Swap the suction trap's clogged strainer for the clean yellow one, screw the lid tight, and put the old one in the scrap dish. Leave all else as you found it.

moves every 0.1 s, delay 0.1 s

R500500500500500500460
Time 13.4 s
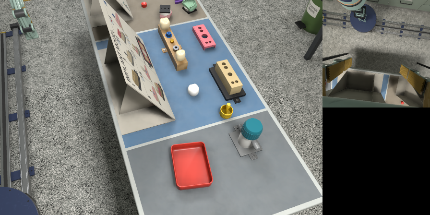C555 R400641434500600500469500595176e348470372

R505498498500503500460
R513495494500508500460
R527491488500515500460
R541487483500523500460
R551485480500528500462
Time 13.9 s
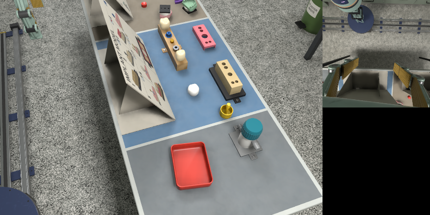C555 R408639430500600500484500599130e350470370

R555485477500530500500
R556487476499530499500
R556491476499529499500
R556495477499529499500
R557498476499528498500
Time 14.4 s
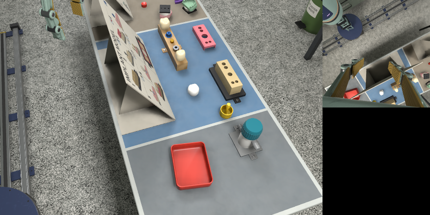C555 R439632418498600501542500591100e366474363

R557500476498528498500
R557502477498527498500
R558502477499527498500
R557502476499527498500
R557502476499528498500
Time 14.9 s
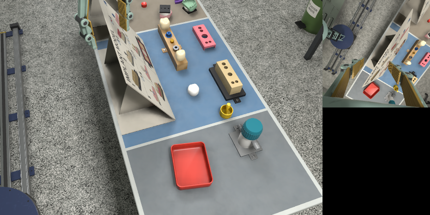C555 R469632405498600501581501559100e383482360

R558503477499528497500
R557502477499527497500
R557502476499527498500
R558504476499527498500
R558506476499527498500
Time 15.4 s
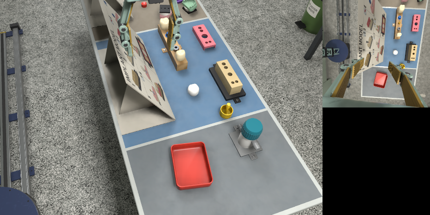C555 R499632393498600501599502513100e402494356

R556509478499528497500
R556513478499528497500
R555518477499527497500
R555522478499526498500
R553526479499526498500
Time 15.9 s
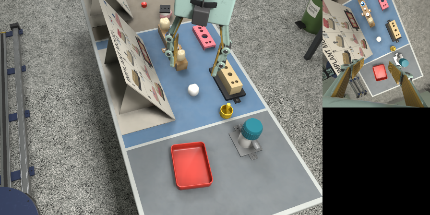C555 R524638383498600500595502468100e419507353

R551531480499526497500
R549534480500525497500
R547537481500524497500
R547540482499524497500
R546540483499524497500
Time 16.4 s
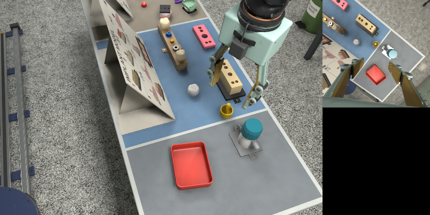C555 R550654372497600500570502429100e439533349

R542541484500523497500
R537543485500521497500
R527542490500516497500
R515541496499511497500
R506536499499507497500
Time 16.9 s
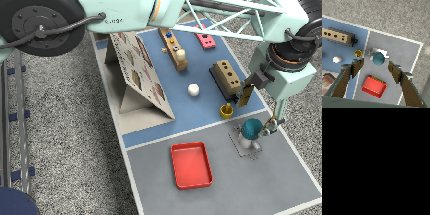C555 R568674365498600501541501409100e455564345

R502529501500505498500
R501518501500503498500
R500507501
hold
hold
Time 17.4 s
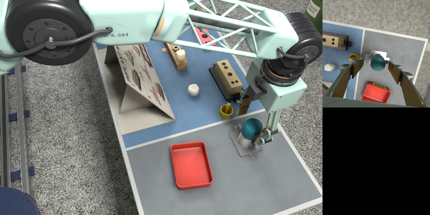C555 R569684365500600500534500406100e457569345

R501501500
R503502498
R505504496
R504504497
hold
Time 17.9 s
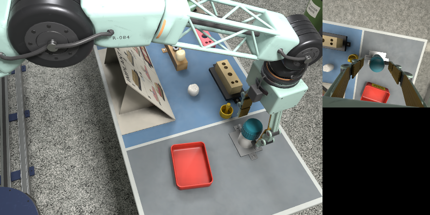C555 R570686364500600500534500406100e457571345

R500500500
R500500500500500500460
R500500500500500500460
R500501500500500500460
hold
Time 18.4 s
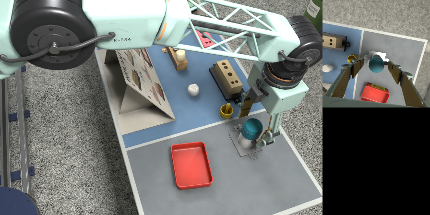C555 R570686364500600500534500406094e457572345

R500500500500500500460
R500500500500500500460
R500499500500500500460
R500500500500500500460
R500500500500497500490
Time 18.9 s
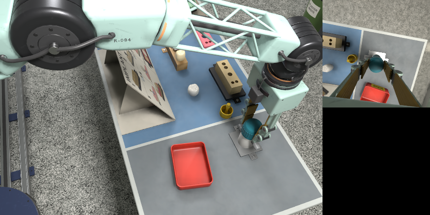C555 R570686364500600500534500406058e458571345

R500500500500483500490
R500500501500468500490
R500500501500459500500
R500500501500458500500
R500500500500458500500
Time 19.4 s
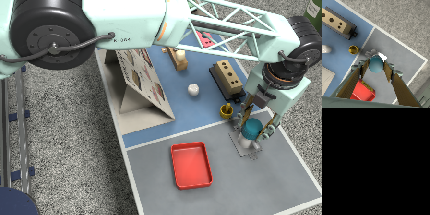C555 R570686364500600500578500437058e458572345

R500500500500458500500
R500500501500459500500
R500500501500459500500
R500500501500459500500
R500500500500459500500
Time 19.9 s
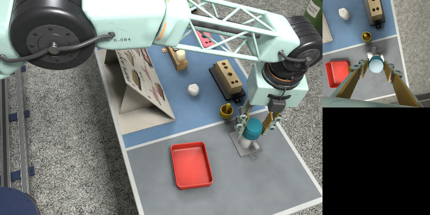C555 R570686364500600500600500508058e457571345

R500500500500459500500
R500500501500458500500
R500500501500458500500
R500500501500459500500
R500501500500459500500
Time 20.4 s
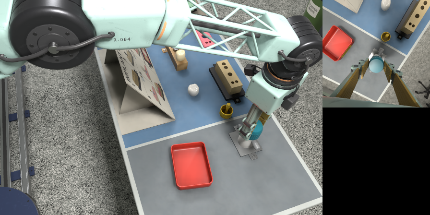C555 R570686364500600500567500574058e457571345

R500501501500459500500
R500501501500459500500
R500501501500459500500
R500501501500458500500
R500501501500458500500
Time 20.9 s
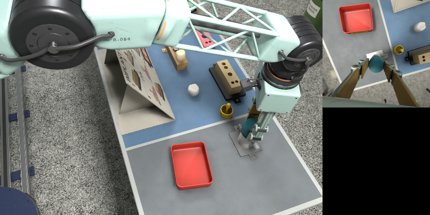C555 R570686364500600500497500600058e457571345

R500501501500459500500
R500501501500459500500
R500501501500459500500
R500501501500459500500
R500501501500459500500
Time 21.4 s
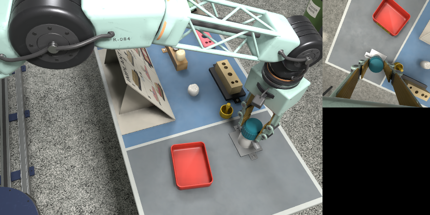C555 R570686364500600500435500576058e457571345

R500501501500459500500
R500501501500458500500
R500501501500458500500
R500502501500459500500
R500502501500459500500
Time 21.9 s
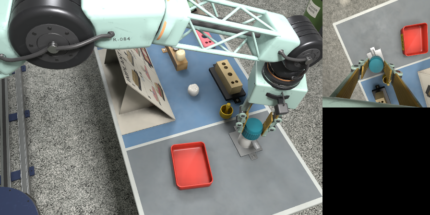C555 R570686364500600500400500503058e457571345

R500502501500459500500
R500502501500458500500
R500502501500458500500
R500502501500459500500
R500502501500459500500
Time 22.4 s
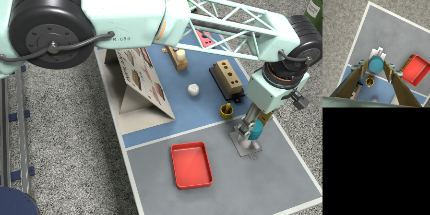C555 R570685364500600500421500439058e457571345

R500502501500459500500
R500502501500459500500
R500502501500458500500
R500502501500461500510
R500501501500476500509
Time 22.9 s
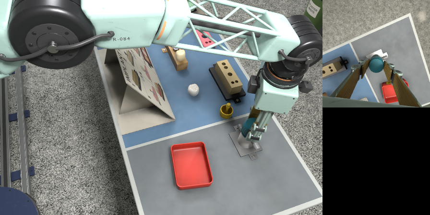C555 R570685364500600500491500400058e457571345

R500500501500491500500
hold
hold
hold
hold
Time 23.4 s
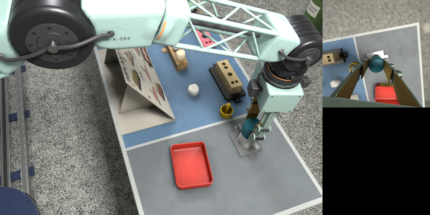C555 R570685364500600500499500400062e457571345

hold
hold
hold
R500500500500517500500
R500500500500534500500
R500500500500542500500
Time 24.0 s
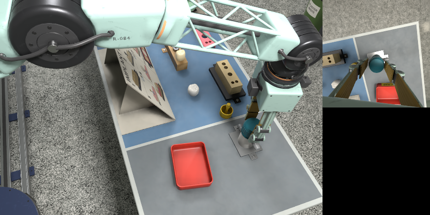C555 R570685364500600500483500401067e457571345

R500500500500543500500
R500500500500543500500
R500500500500542500500
R500500500500542500500
R500500500500542500500
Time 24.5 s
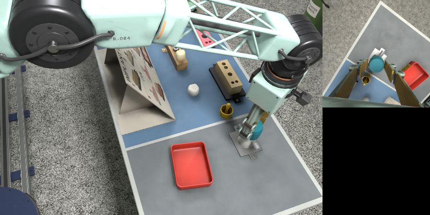C555 R570685364500600500419500442067e457571345

R500500500500542500500
R500500500500541500500
R500500500500541500500
R500500500500542500500
R500500500500542500500
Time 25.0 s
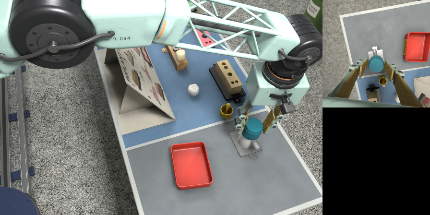C555 R570685364500600500401500514067e457571345

R500500500500542500500
R500500500500541500500
R500500500500541500500
R500500500500542500500
R500500500500542500500
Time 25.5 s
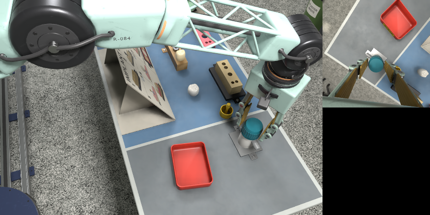C555 R570685364500600500433500574067e457571345

R500500500500542500500
R500500500500542500500
R500500500500542500500
R500500500500541500500
R500500500500541500500
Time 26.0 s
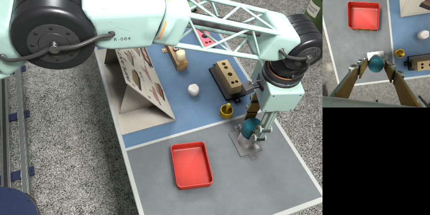C555 R570685364500600500512500599067e457572345

R500500500500542500500
R500500500500542500500
R500500500500542500500
R500500500500542499500
R500500500500542499500
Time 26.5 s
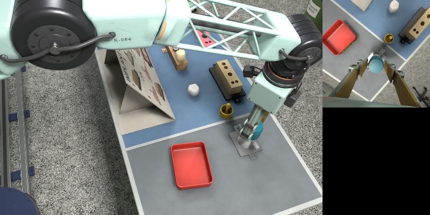C555 R570685364500600500577501563067e457571345

R499500500500542500500
R500500500501535500500
R500500500500519500500
R500499499500506500500
hold
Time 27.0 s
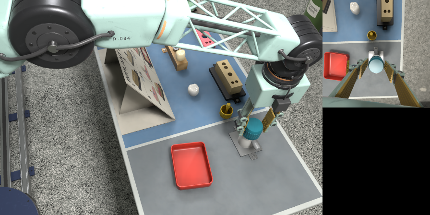C555 R570685364500600500599500512067e457571345

R500500500500499500460
R500500500500499500460
R500500500500500500460
R500500500500500500460
R500500500500500500490
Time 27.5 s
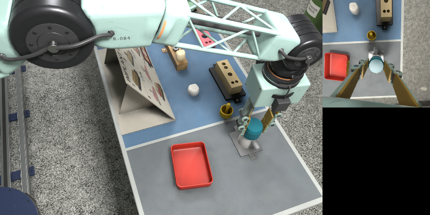C555 R570685364500600500599500513057e457571345

R500500500500500500490
R500500500500494500490
R500500500500478500500
R500500500500464500500
R500500500500458500500
R500501500500458500500
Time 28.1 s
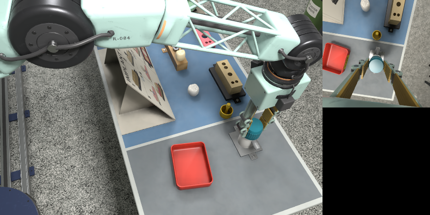C555 R570685364500600500592500540057e457571345

R501501500500458500500
R501501500500458500500
R501501500500458500500
R501501500500458500500
R501501500500458500500
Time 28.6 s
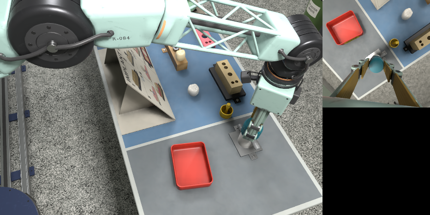C555 R570685364500600500531500595057e457571345

R501501500500458500500
R501501501500459500500
R501501501500459500500
R501501501500458500500
R501501501500458500500
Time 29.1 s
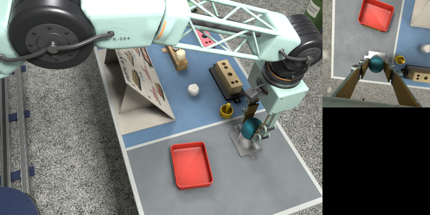C555 R570685364500600500463500593057e457571345

R501501501500458500500
R501501501500458500500
R501501501500458500500
R501502502500458500500
R500502502501458500500
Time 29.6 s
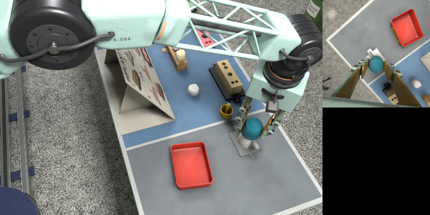C555 R570685363500600499406500534057e457571345

R500502502501458500500
R500502501501458500500
R500502502500458500500
R500502502500458500500
R500502502500458500500
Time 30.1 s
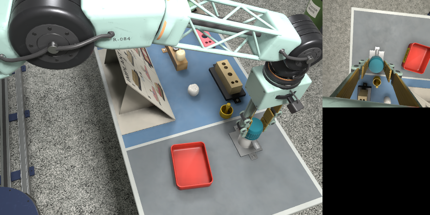C555 R570685363500600500406500466057e457571345

R499502502501458500500
R499502502501458500500
R499502501500458500500
R499502501500458500500
R499502501500458500510
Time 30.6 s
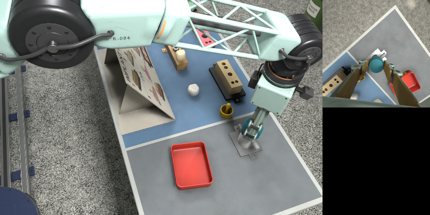C555 R570685364500600500457500410057e457571345

R499501501500469501500
R499500500500485501500
R499499500
hold
hold
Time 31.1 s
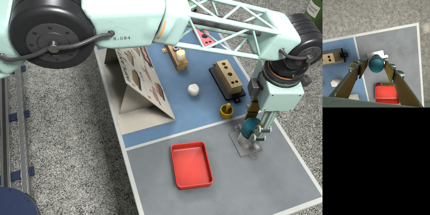C555 R570684364500600500499500400068e457571345

hold
hold
hold
R500500500500503500500
R500500500500517500500
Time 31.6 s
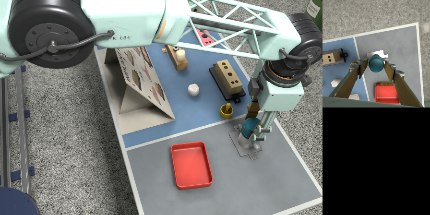C555 R570684364500600500499500400068e457571345

R500500500500533500500
R500500500500541500500
R500500500500542500500
R500500500500542500500
R500501500500542500500
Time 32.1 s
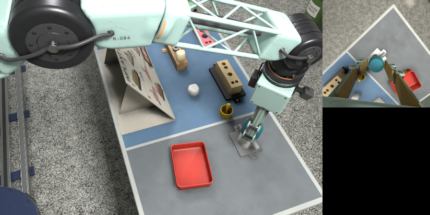C555 R570684364500600500434500424068e457571345

R500500500500542500500
R500500500500542500500
R500500500500542500500
R500500500500542500500
R500500500500542500500
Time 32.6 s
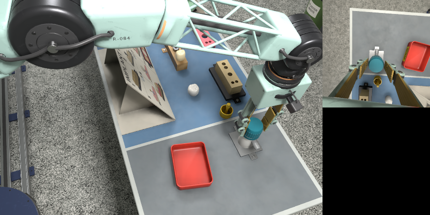C555 R570685364500600500401500484068e457571345

R500500500500541500500
R500500500500541500500
R500500500500542500500
R500500500500542500500
R500500500500542500500
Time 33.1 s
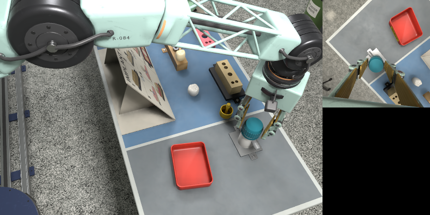C555 R570684364500600500422500563068e457570345

R500500500500542500500
R500499500500542500500
R500500500500542500500
R500501500500542500500
R500500500500541500500
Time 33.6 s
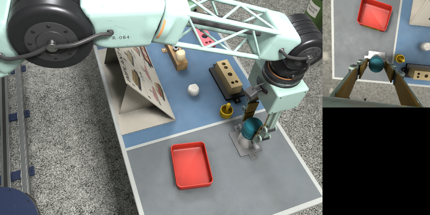C555 R570684364500600500489500599068e457570345

R500500500500541500500
R500500500500542500500
R500500500500542500500
R500500500500542500500
R500500500500542500500
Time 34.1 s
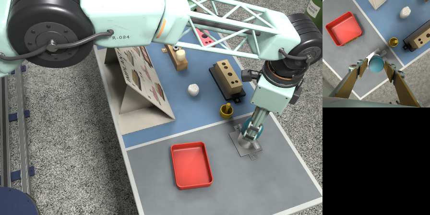C555 R570684364500600500555500584068e457570345

R500500500500541500500
R500500500500541500500
R500500500501542500500
R500500500501536500500
R500500500500520500500
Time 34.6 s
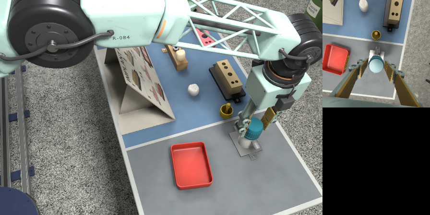C555 R570684364500600500598500518068e457570345

R500500500
hold
R500500500500499500460
R500500500500500500460
R500500500500500500460
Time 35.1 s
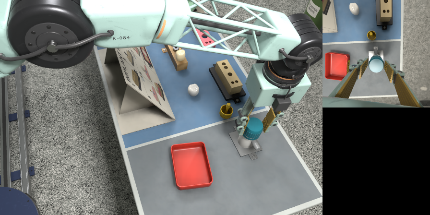C555 R570684364500600500599500512059e457571345

R500500500500500500490
R500500500500493500490
R500500500500478500490
R500500500500464500500
R500500500500458500500
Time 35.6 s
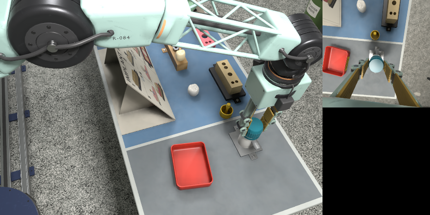C555 R570684364500600500595500533058e457571345

R500500500500458500500
R500500500500458500500
R500500500500458500500
R500500500500458500500
R500501500500458500500
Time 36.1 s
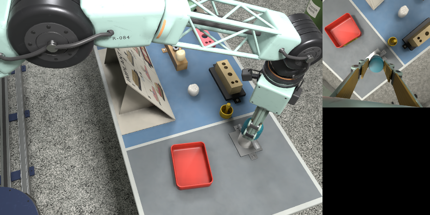C555 R570684364500600500538500593058e457570345

R500501500500458500500
R500501500500458500500
R500501500500459500500
R500501500500458500500
R500501500500458500500
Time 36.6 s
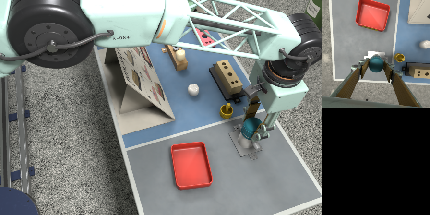C555 R570684364500600500470500595058e457570345

R500501500500458500500
R500501500500458500500
R500501500500458500500
R500501500500458500500
R500501500500458500500
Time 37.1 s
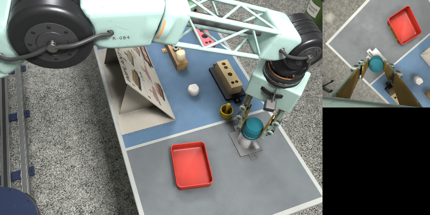C555 R570684364500600500412500547058e457571345

R500501500500458500500
R500501500500458500500
R500501500500459500500
R500502500500458500500
R500502500500458500500
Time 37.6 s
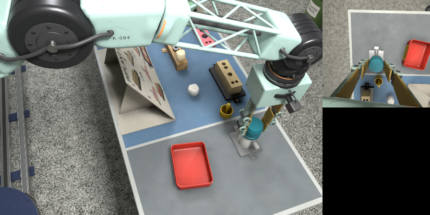C555 R570684364500600500406500466058e457571345

R500502500500458500500
R500502500500458500500
R500502500500458500500
R500502500500459500500
R500502500500458500500
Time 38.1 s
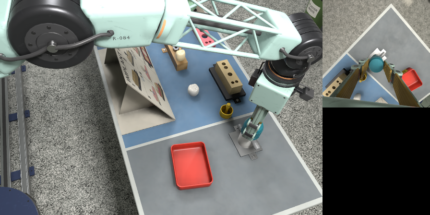C555 R570684364500600500456500410058e457571345

R500502500500458500510
R500502500500469500509
R500501500500486500500
hold
R500498500
